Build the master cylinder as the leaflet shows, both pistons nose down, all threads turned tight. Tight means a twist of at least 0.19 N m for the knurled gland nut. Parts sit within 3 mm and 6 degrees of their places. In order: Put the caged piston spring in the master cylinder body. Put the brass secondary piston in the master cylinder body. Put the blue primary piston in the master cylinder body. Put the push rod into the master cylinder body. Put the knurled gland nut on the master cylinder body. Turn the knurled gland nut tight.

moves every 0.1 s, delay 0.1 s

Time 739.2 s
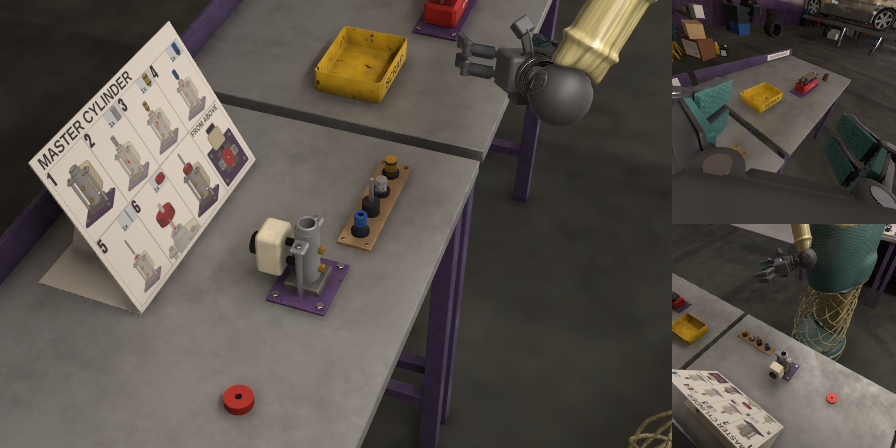C542 R562727598476528593597513521112e641619588

hold
B505500502
B516500505
B530500510
B543501515
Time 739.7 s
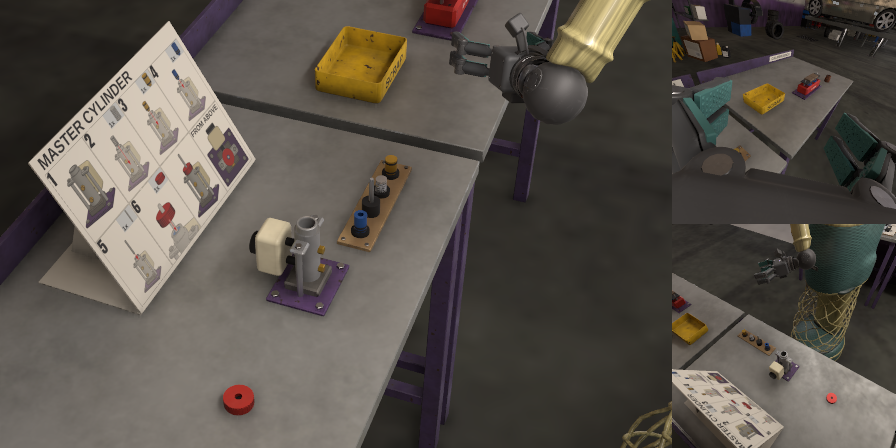C542 R558727599475528593597513522112e638619590

B552501519
B555501518
B553501517
B547501515
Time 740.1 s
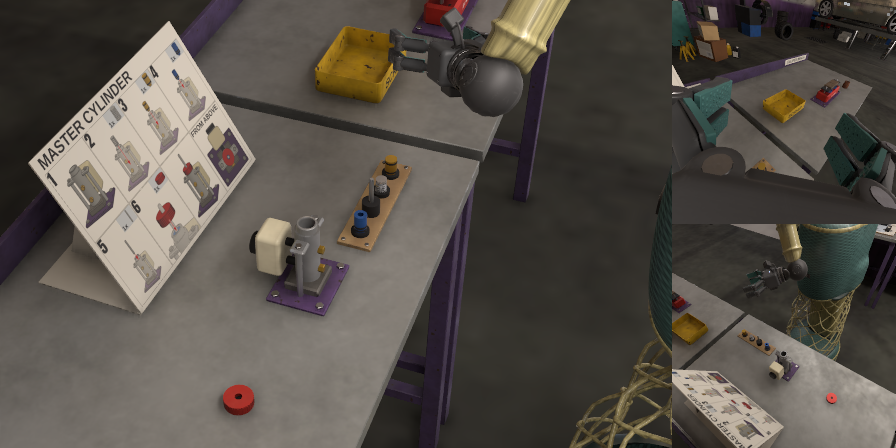C542 R530727604469528591595513528112e610619600

B536500512
B522500507
hold
hold
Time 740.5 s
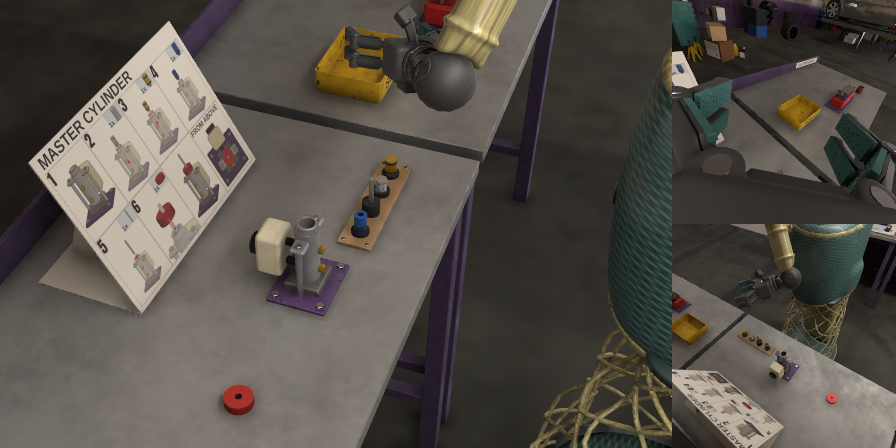C542 R518728605467528590594513530112e599620603

hold
hold
hold
hold
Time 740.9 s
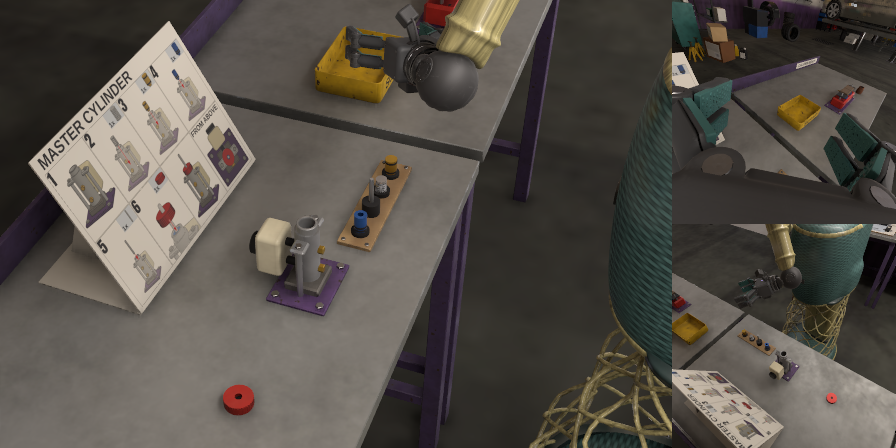C542 R518727605467528590594513530112e599619603

hold
hold
hold
R500503500499498498500
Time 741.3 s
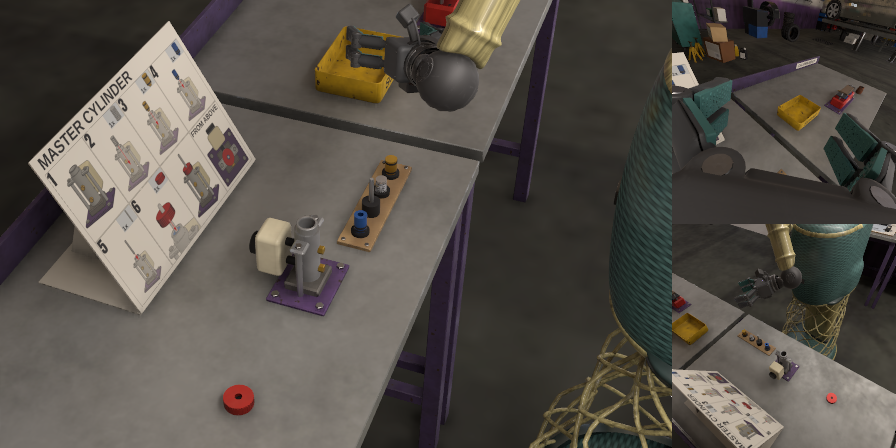C542 R519727605467528590594513530112e599619603

R501506499498495497491
R502509500497491494500
R502513500495488492487
R502515500494487491500
